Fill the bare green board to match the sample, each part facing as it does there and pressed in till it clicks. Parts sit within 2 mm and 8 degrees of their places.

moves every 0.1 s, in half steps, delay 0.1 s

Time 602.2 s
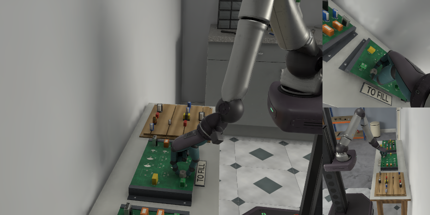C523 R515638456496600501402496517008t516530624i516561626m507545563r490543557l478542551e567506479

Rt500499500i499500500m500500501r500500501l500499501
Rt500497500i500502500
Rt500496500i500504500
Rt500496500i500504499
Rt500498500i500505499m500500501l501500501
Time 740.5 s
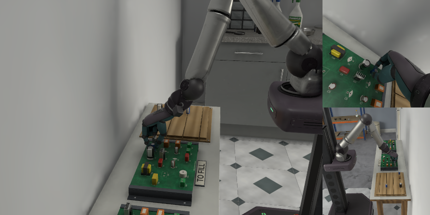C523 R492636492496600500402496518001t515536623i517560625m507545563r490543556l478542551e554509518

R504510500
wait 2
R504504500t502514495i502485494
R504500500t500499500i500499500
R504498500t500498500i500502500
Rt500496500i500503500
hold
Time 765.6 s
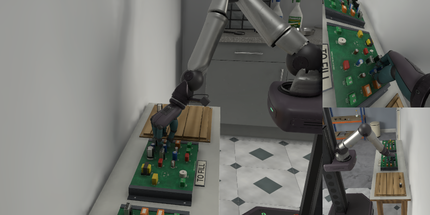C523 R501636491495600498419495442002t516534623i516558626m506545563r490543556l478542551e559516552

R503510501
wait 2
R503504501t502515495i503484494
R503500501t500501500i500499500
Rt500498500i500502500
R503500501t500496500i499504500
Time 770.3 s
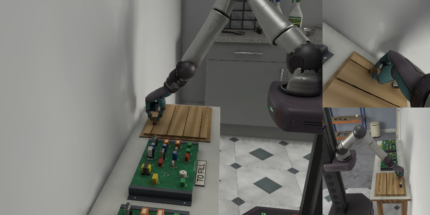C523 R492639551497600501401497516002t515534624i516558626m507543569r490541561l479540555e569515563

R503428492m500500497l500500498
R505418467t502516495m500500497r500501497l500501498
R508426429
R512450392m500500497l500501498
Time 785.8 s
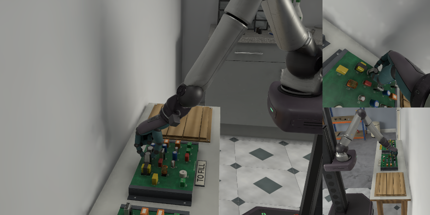C523 R489633471496600502402495517009t515530624i515564625m507545563r490542556l478542551e565508479

R501504502
Rt500515496i502486496r500501500
hold
R503502501
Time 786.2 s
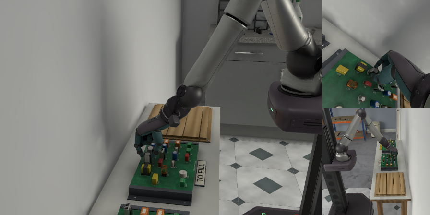C523 R488633471496600502402495517009t515530624i515564625m507545563r490543556l478542551e564508479

Rt501514496
hold
hold
Rt502522492i504478492l500500501
R503504501t503528488i505472488
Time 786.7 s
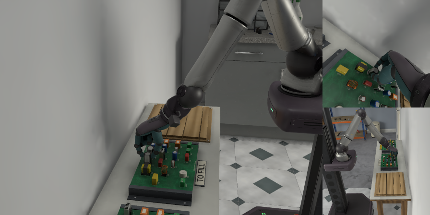C523 R488633471496600502402495517009t514530624i515564625m507545563r490543556l478542551e564508479

R503508501t503529488i505472488
R503512501i504471488l501500500
R503514501t503527489i504470487
R503516503
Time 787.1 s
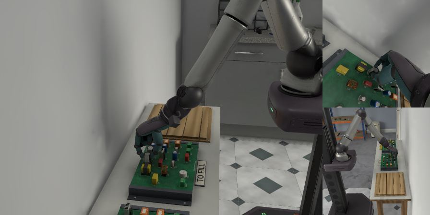C523 R488633471495600502402495517008t515532623i517564625m507545563r490543556l478542551e564508479

R503516503
hold
hold
hold
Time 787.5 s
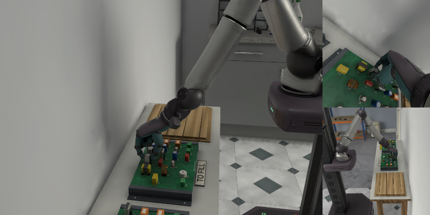C523 R489635471495600502402495517008t515532624i515564625m507545563r490543556l478542551e564509479

hold
R503504503t502515495i503485495
R503500503t500499500i500499500
R503498503t500498500i500502500
Rt500496500i500504500
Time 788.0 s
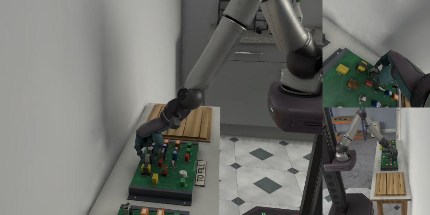C523 R489635471495600502402495517009t515531624i515565625m507545563r490543556l478542551e564509479

Ri500503500
R503498501
Rt500498500i500499500m500499503r500499502l500499502
Ri499500500m500499507r500498504l501498503
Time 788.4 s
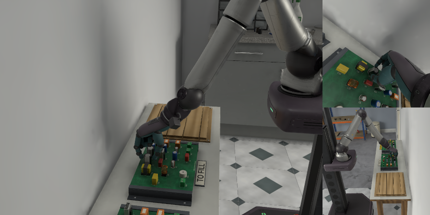C523 R489635471496600502402495517015t515527624i515569625m507545563r490543556l478542551e564509479

R503490501t500498500i500501500m500498507r500497504l501498505
R503478503m500500506r500499505l500499504
R504456509t500499501m499501505r500500504
R505440522m500500502r500500504l500500502
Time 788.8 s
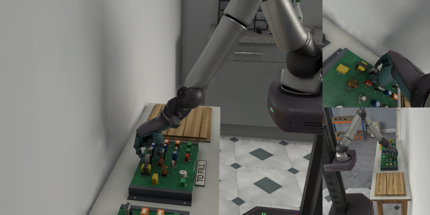C523 R489634471496600502402495517016t515525624i515569625m507543571r490540561l479539556e565508479

R510444554503500503500m500500502r500500502
R516460587506500504500r500500502l501500502
R520480611509500505500
R521492619509500505500
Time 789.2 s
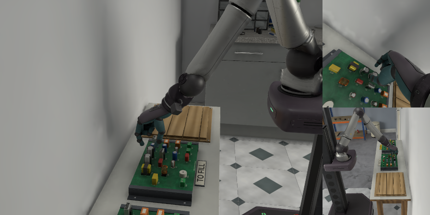C523 R490625478494600504402494517017t514525625i515570625m507543574r490540565l478539558e569502484

R521500615509500505500
R520504600506500504500
R516508576505500502500
R511510550
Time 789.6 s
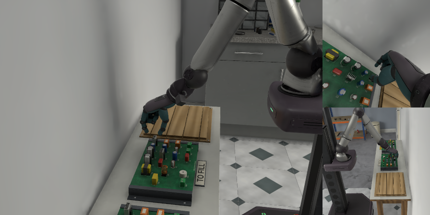C523 R493625497492599509402491516017t514525625i515570625m507543574r490541566l479539559e568499494

R507508525
R504504514501500502500
R502502506
hold
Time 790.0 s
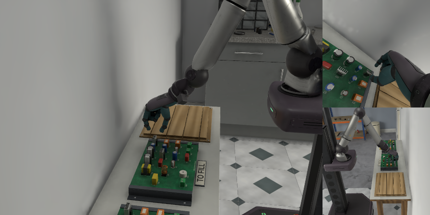C523 R494626503491599510402490516017t514525625i515570625m507543574r490541566l479539559e567499499

hold
hold
Rt505502500i500504501m500500501
Rt528514498i500521500m499500514r500499507l500500501
Rt547534485i503548491m497528545r499507532l500499514
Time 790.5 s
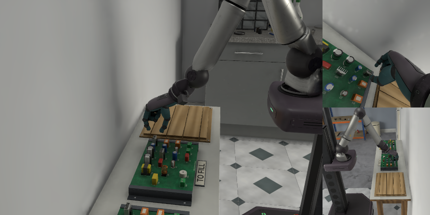C523 R494626503491599510402489516017t515525625i515570625m507543574r490541566l479539559e566499499

Rt545551469i507560477m496581544r494547553l492520540
Rt519558457i509545476m499600513r494592531l481562537
Rt493548462i508523483m501574485r494589499l480578511
Rt486528479i505510490l486557487
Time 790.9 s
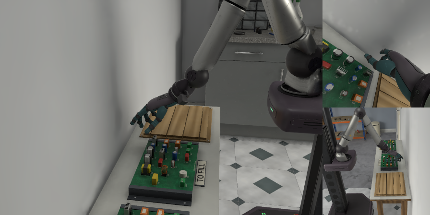C523 R494626503491599510402489516034t570576595i522633607m503618624r486589622l471562601e566499499

Rt493509494i501501499m501506495l496521487
Rt499493506i494479518m500479512r500494504
Rt495479513i491445529m499432515r502457517l502483510
Rt483466512i492419522m501405481r505414498l512442509
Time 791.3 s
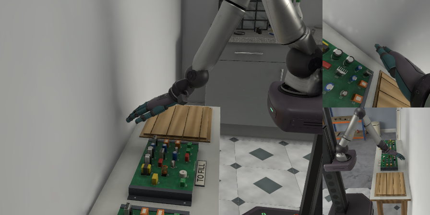C523 R494626503491599510402489516026t559602575i525640601m504646609r483639604l457618590e566499499

Rt467460502i497436507m502427454r506417460l519426479
Rt464457495m503469459r505452451l515446459
Rt468458495i500490498m501494483l510482464
Rt472460492i499496499m500499497
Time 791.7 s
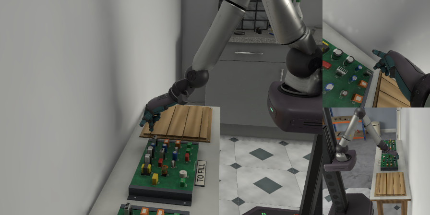C523 R494626503491599510402489516000t553587590i515558627m506545582r489541579l475540575e566499499

Rt474460490i499496499m500500495r500500494l501500495
R503502501t474460490i498495499m500500495
R503510503t487456483l500500499
R503520503t495471495i498498499
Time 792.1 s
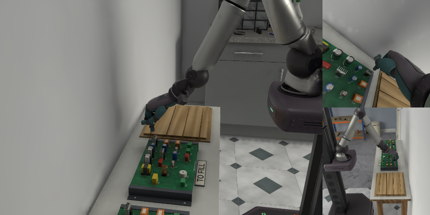C523 R494626503491599510402489516000t532576586i516555626m506544575r490540567l478538560e566499499

R503524503t496489500i497499499
R501522502t498494499i498496499
R500516500t498496499i499496499
R503512501t498498499i499497499
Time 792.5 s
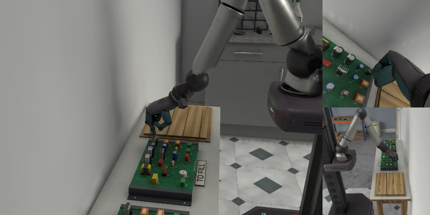C523 R494630503491599510402489516000t527546581i517551625m506544574r490540566l478538559e563501500

R503508501t498500500
R503510503t497500500
R505514502i499500500
R508520503t498500500i500499500
